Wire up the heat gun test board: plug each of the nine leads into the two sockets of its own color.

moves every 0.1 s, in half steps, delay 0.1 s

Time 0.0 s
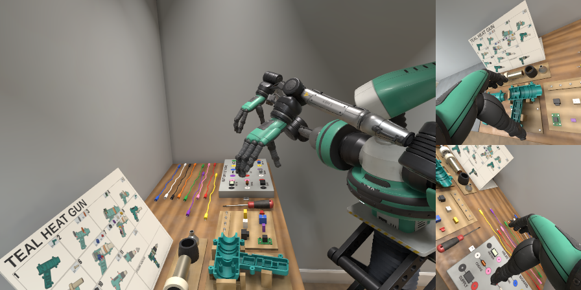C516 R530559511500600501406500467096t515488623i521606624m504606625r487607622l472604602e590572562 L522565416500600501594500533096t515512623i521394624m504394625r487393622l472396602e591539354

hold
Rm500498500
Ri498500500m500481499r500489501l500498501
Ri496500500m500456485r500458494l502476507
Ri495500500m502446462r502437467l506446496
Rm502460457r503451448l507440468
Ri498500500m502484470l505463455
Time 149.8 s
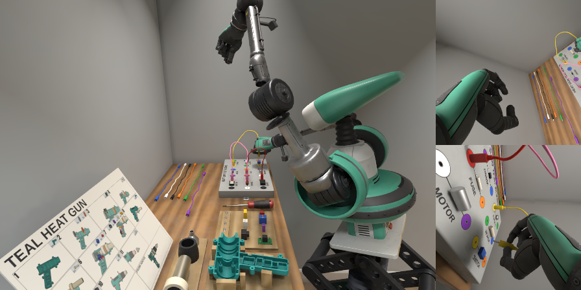C516 R547611582486561578401486493001t518534606i518556608m507545563r490543556l478542551e658570573 L506494500461592506513512402013t517473607i517434607m506456575r490460566l479461559e533521427

Rr500499501l501499501
Rm500499502r500499502l501499502
hold
hold
hold
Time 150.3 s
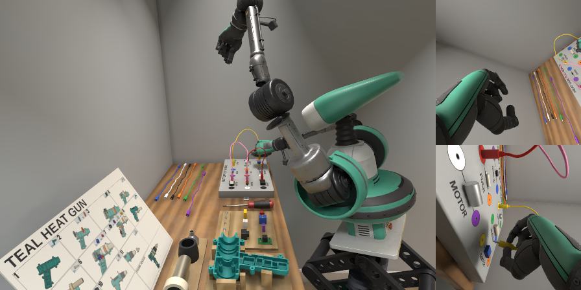C516 R548613582486559579401486493001t518534607i519556608m507544565r490542558l479541553e659571573 L506494500461592506513512402013t517473607i517434607m506456575r490460566l479461559e533521427

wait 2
R497514503502500493500
R496528504503500486500
R497530503502500487500
R499520501
R500512500
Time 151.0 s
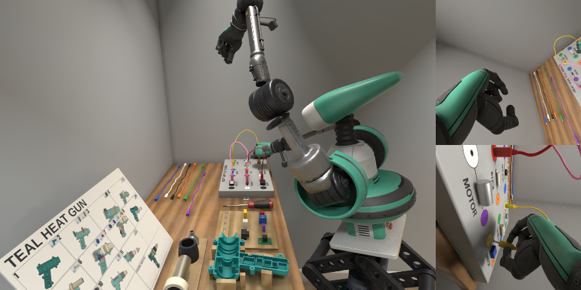C516 R547617583490559580401493492001t518534607i519556608m507544565r490542558l479541553e655570574 L506494500461592506513512402013t517473607i517434607m506456575r490460566l479461559e533521427

R501506499
R503504494494500500500
R502502490489500499500i500496498
R501502489486500499500t501505498i501495498
R501500489489500499500i501495497m500501499r500501499l500500499
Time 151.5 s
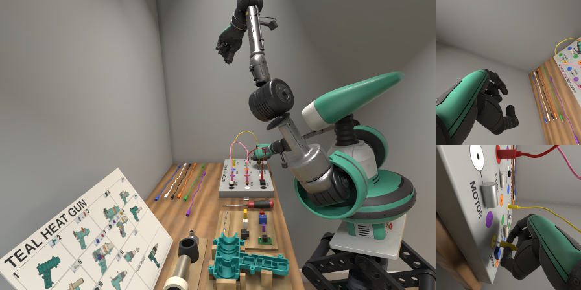C516 R547619582490563577400493493001t517534606i519556608m507544565r490542558l479541553e656571574 L506494500461592506513512402013t517473607i517434607m506456575r490460566l479461559e533521427

R500498494492500500500t501504498i501496498
hold
R500500500m500499501r500499501l500500501
hold
hold
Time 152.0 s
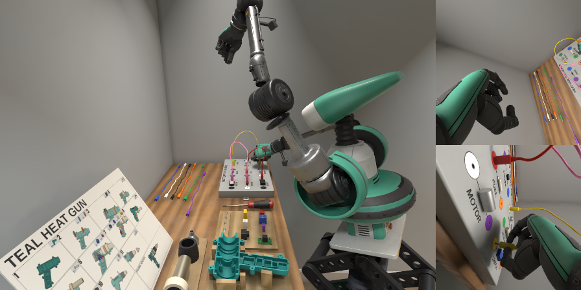C516 R547619581490567574400493493002t517534607i519556608m507545564r490543558l478541552e656570573 L506494500461592506513512402013t517473607i517434607m506456575r490460566l479461559e533521427

hold
hold
R500500497t501505497i501494497m500500501
R500500494t501509496i501491495
R502506496t502514493i503486492m499500500l501500500
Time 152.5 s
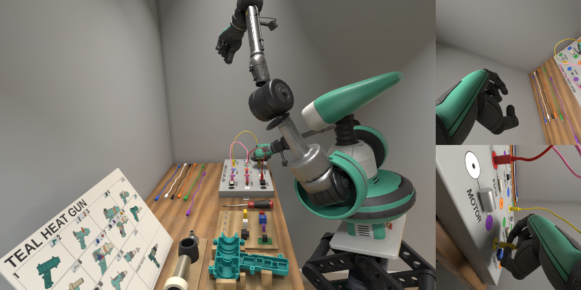C516 R547619580490567574400493493001t517534606i519556608m507544566r490542558l478541553e656570574 L506494500461592506513512402013t517473607i517434607m506456575r490460566l479461559e533521427

R502514496t502515492i503486491m500501498r500501499l501500499
R503520497t502516491i503485490r500501498
R501524499t503519489i504482488m500501498l500501499
R503524500t504522486i504480485l500501499
R503524500t505524484i505477482
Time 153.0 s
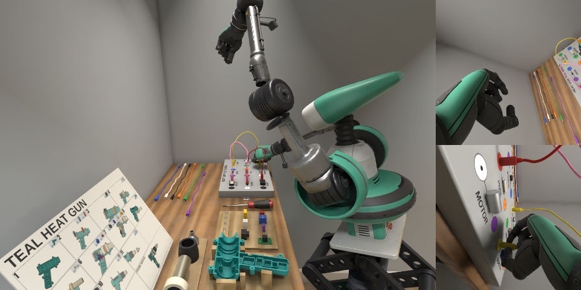C516 R548622580490566574401493493001t515535606i519556609m507545564r490543557l478542552e655572574 L506494500461592506513512402013t517473607i517434607m506456575r490460566l479461559e533521427

R503520500t506526482i506475480
Rt507528479i507473477r500500499
Ri507473477
Rm500500499
Rt507528479
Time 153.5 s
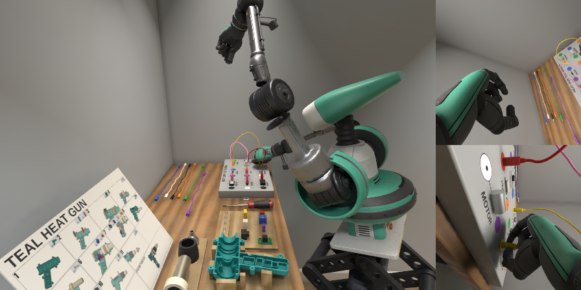C516 R548623580490566574401492493001t515536606i518557609m506545563r490543556l478542551e655572574 L506494500461592506513512402013t517473607i517434607m506456575r490460566l479461559e533521427

R501516501t507527481i507474479m500499500
R501510501t505517490i504484488m500499504r500498502l500499501
R499504501t503501498i500500496m500500507r500499504l501498505
R499500501t503493502i499509499m500499509r500498508l501498507
R499494499t503491502i499510499m500499507r500499506e497490500
R500486494t502491502m500499504l500499504
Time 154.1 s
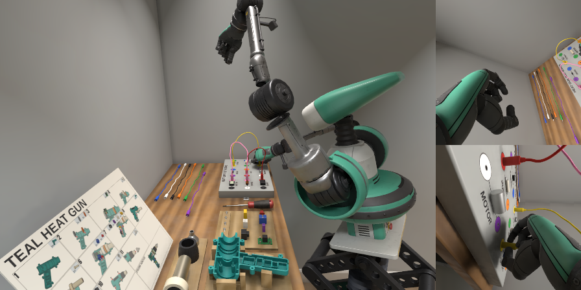C516 R548623580490567574400493493006t517532607i518562607m506544571r490541562l479540557e655571574 L506494500461592506513512402013t517473607i517434607m506456575r490460566l479461559e533521427

R502474490t500497499i499502500m500500502r499500504l500500502
R502452485t500501499r499500505l500500501
R502426485i500499500r500500502
R502404487
R502408490e509468492
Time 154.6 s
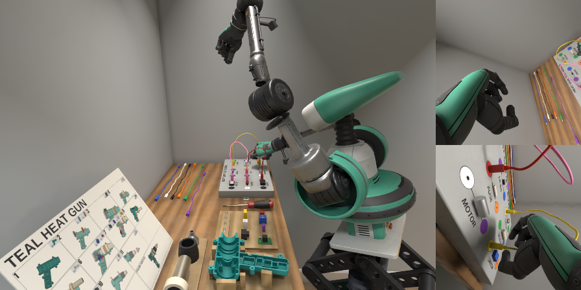C516 R548611577490567574400493493012t518528607i517566607m506543574r490540567l479539559e656567573 L506494500461592506513512402013t517473607i517434607m506456575r490460566l479461559e533521427

R500446494r500500499
R499482499
hold
hold
hold
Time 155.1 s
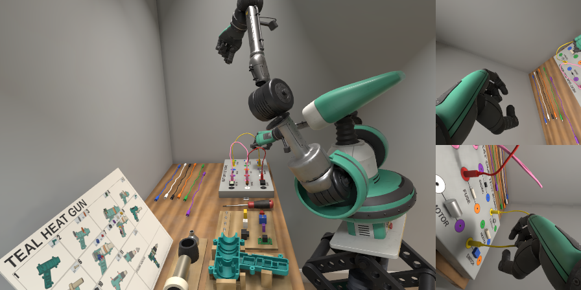C516 R548601576491567574400493493012t518528607i517566607m506543574r490540566l479539559e657564572 L506494500461592506513512402013t517473607i517434607m506456575r490460566l479461559e532521427

hold
B500500505
B500500516
B501500531
B501500545
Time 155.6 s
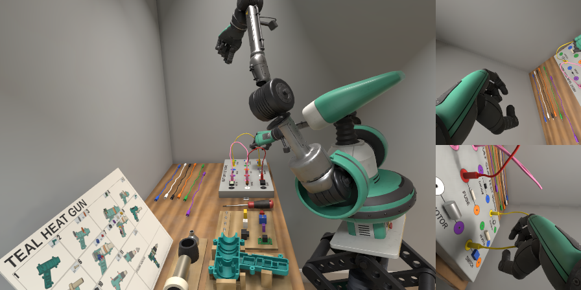C516 R546601575489567574401493492012t518528607i517566607m506543574r490540566l479539559e655564573 L505494498461592505515512402013t517473607i517434607m506456575r490460566l479461559e533521425

B501500556
B501500566
B501499573
B501499578
B502499579
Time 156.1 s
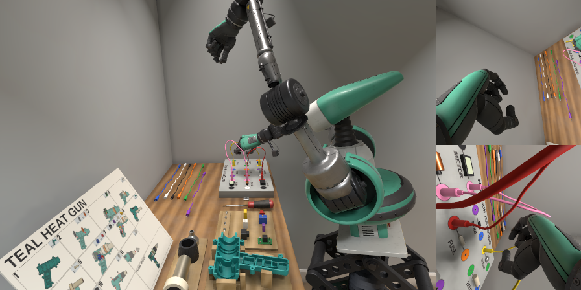C516 R518601555472567569405493469012t518528607i517566607m506543574r490540566l479539559e621564578 L496494471461592496537512408013t517473607i517434607m506456575r490460566l479461559e541521404

B502500578
B502500574
B501500567
B501500558
B500500546
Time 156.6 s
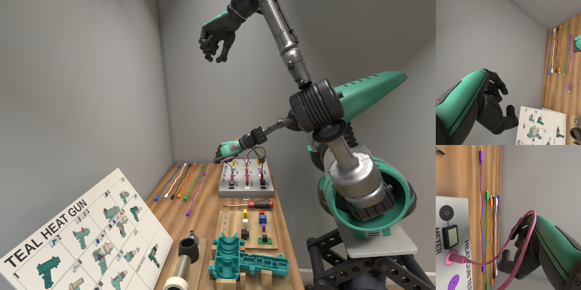C516 R493601525456567560417494445012t518528607i517566607m506543574r490540566l479539559e588564575 L494494438464592487560512421013t517473607i517434607m506456575r490460566l479461559e554521387

B501500533
B500499519
hold
hold
hold
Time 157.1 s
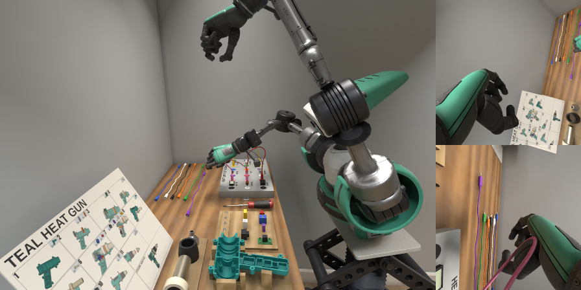C516 R487602515450567556422493438012t518528607i517566607m506543574r490540566l479539559e580564573 L495494429465592483566512426013t517473607i517434607m506456575r490460566l479461559e559521383

hold
Rt499500499
hold
hold
hold
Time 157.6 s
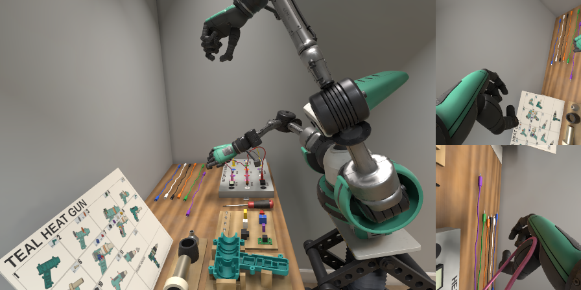C516 R488601515450567556422493438012t517528606i517566607m506543574r490540566l479539559e580564573 L495494429465592483566512426013t517473607i517434607m506456575r490460566l479461559e559521383

hold
Rt501500500
R500500500500500500500 E498500
E483500
E455500
Rt500500501 E421500
E393500
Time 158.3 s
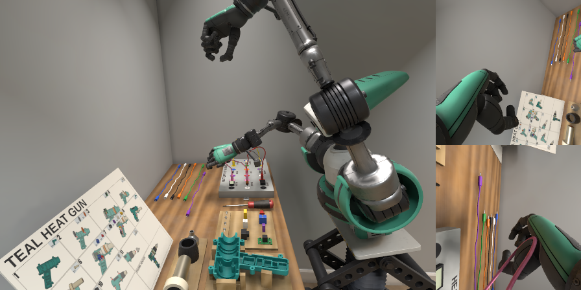C516 R488602515450566555422493438012t517528606i517566607m506543574r490540566l479539559e580565573 L496494429465592483566512426013t517473607i517434607m506456575r490460566l479461559e559521383

E382500
E392500
E420500
Rt500501500
hold
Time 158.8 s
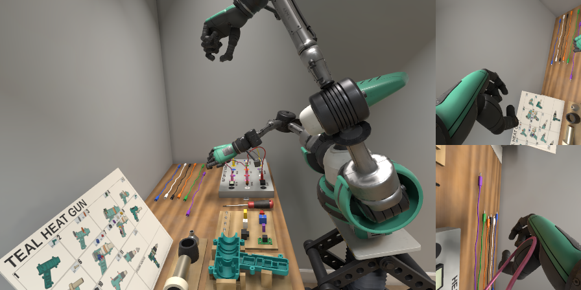C516 R488602515450567555422493438012t517527607i517566607m506543574r490540566l479539559e580565573 L495494429465592483566512426013t517473607i517434607m506456575r490460566l479461559e559521383

hold
hold
hold
hold
hold
R494490497487506490500t500500499
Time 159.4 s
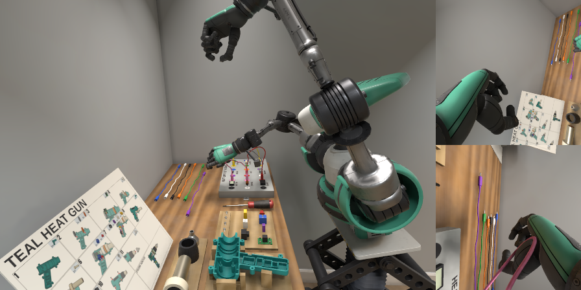C516 R488602515450567555422493438012t517528607i517566607m506543574r490540566l479539559e580565573 L496494429465592483566512426013t517473607i517434607m506456575r490460566l479461559e559521383

R487482496477510480500
R480478495470512476500
R476484493470514476500
R474488495469514478500
R472492495467514479500
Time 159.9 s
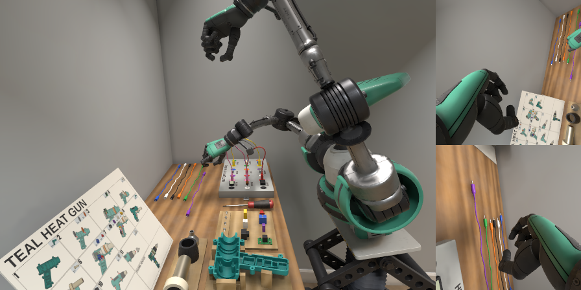C516 R483599513470586541414495449012t517528606i517566607m506543574r490540566l479539559e576561570 L496494428465592483566512426013t517473607i517434607m506456575r490460566l479461559e559521383

R470494493467514482500
R469500495467514482500
R469504495467512482500
R469506495466514483500e479500487
R467510493467514485500
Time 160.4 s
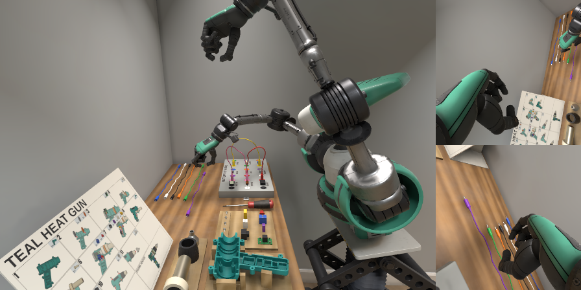C516 R476599511489598517408496461012t517528606i517566607m506543574r490540566l479539559e570561567 L495494428465592483566512426013t517473607i517434607m506456575r490460566l479461559e559521383

R466514495466514486500
R469522495466514486500
R469526495465514488500
R472532495465514488500
R472536495465516490500
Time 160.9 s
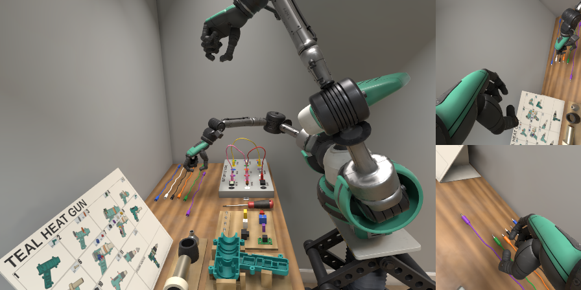C516 R468605508502599487404499474012t517528606i517566607m506543574r490540566l479539559e564565564 L495494429465592483566512426013t517473607i517434607m506456575r490460566l479461559e559521383

R475544497465516490500
R477550497463516492500
R482558499465516493500e496532504
R484562499466514495500
R492542500477508497500
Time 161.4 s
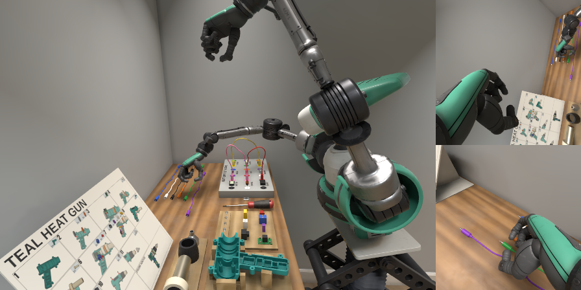C516 R463619506506590456401500487012t517528606i517566607m506543574r490540566l479539559e563574565 L495494429465592483566512426013t517473607i517434607m506456575r490460566l479461559e559521383

hold
R500498500
hold
hold
hold
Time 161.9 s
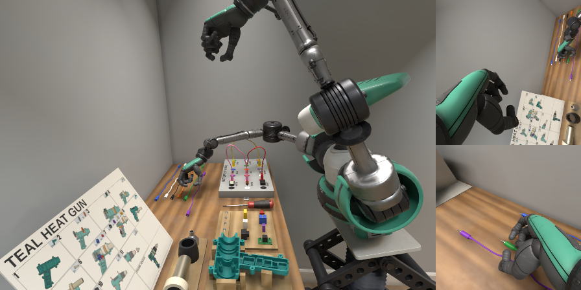C516 R462621506505588452401500488012t517528606i517566607m506543574r490540566l479539559e563575565 L496494428465592483566512426013t517473607i517434607m506456575r490460566l479461559e559521383

R484524499
R469548500
R465560499
R470554502
R483544500
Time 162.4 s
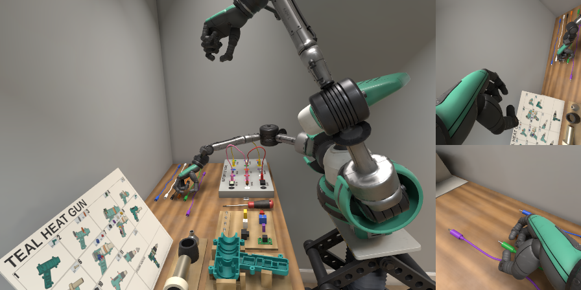C516 R457630506506588452401500488012t517528606i517566607m506543574r490540566l479539559e559579562 L495494428465592483566512426013t517473607i517434607m506456575r490460566l479461559e559521383

R494532500
R500520500
R503518500
hold
hold
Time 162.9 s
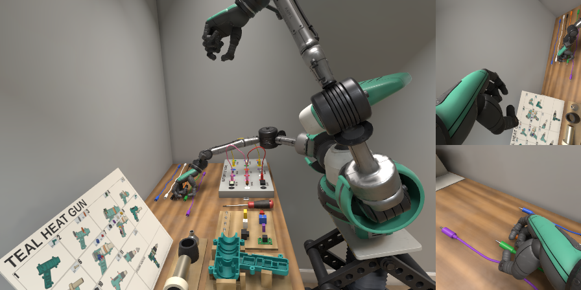C516 R455634506504588453401498488012t517528606i517566607m506543574r490540566l479539559e557582561 L496494428464592483566512426013t517473607i517434607m506456575r490460566l479461559e559521383

R503510500t500502500i500498500
R503504500t500504500i500495500
hold
Rt500503500i500495500
R503504500i500495500
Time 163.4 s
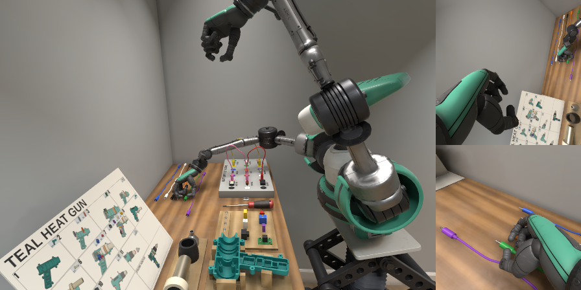C516 R455634506504588453401499488005t517532606i518561608m506543574r490540566l479539559e557582561 L496494428465592483566512426013t517473607i517434607m506456575r490460566l479461559e558521383

Rt500502500i500495500
Rt500502500i501495500
R501500499t500503500i501495500e499492499
R503492500t500503500i501495500
R501480499t500500499i500499499
